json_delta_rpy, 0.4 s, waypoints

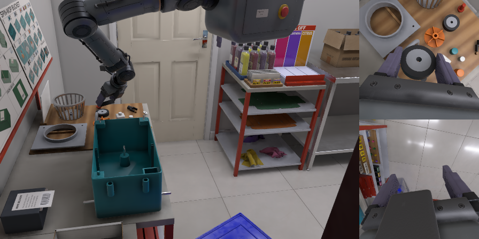R 501 -329 344, 0 0 -100, 0 -100 0, 94. L 401 415 192, 53 26 -81, 35 -93 -7, 67. Base. Camera -836 807 795, 74 -47 -48, -52 -85 4

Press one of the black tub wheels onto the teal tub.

{"right": {"position": {"x": 0.1, "y": 0.1, "z": 0.0}}, "left": {"position": {"x": -123.1, "y": 75.8, "z": 47.7}, "rotation": {"roll": -3.0, "pitch": 17.0, "yaw": 17.7}, "grip": 0.60}, "base": {"forward": 0.2, "left": 0.0, "turn_left": 0.0}}
